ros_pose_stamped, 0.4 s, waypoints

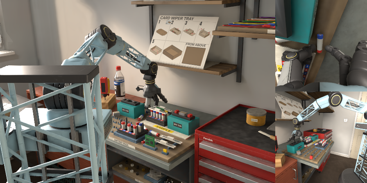R 929 -183 904, 6 -6 -100, 93 -36 8, 29, tips 0 -30 175, 30 119 162, 0 23 178, -30 125 157. Base. Camera -934 -416 1633, 94 16 -31, 16 -99 -4
pose: {position: {x: 0.9294, y: -0.1832, z: 0.9037}, orientation: {x: 0.825, y: 0.563, z: 0.007, w: 0.041}}
gripper: {position: 0.0293}
thumb: {thumb_x: 0.0000, thumb_y: -0.0298, thumb_z: 0.1752}
index: {index_x: 0.0303, index_y: 0.1193, index_z: 0.1617}
middle: {middle_x: 0.0000, middle_y: 0.0228, middle_z: 0.1778}
ring: {ring_x: -0.0303, ring_y: 0.1248, ring_z: 0.1570}
base: {forward: 0.0000, left: 0.0000, turn_left: 0.000}

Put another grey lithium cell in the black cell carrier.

pose: {position: {x: 0.9291, y: -0.1824, z: 0.9069}, orientation: {x: 0.825, y: 0.563, z: 0.007, w: 0.041}}
gripper: {position: 0.0325}
thumb: {thumb_x: 0.0000, thumb_y: -0.0329, thumb_z: 0.1773}
index: {index_x: 0.0303, index_y: 0.1222, index_z: 0.1588}
middle: {middle_x: 0.0000, middle_y: 0.0229, middle_z: 0.1777}
ring: {ring_x: -0.0303, ring_y: 0.1238, ring_z: 0.1574}
